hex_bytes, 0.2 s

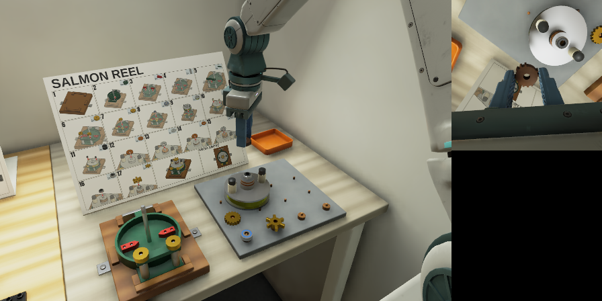R 40 361 628, 0 100 -1, -34 -1 -94, 32. Base. Camera 1268, 0 53 85, 100 1 0

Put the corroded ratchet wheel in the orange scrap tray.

8BA5D88798107FB990CD0800800800
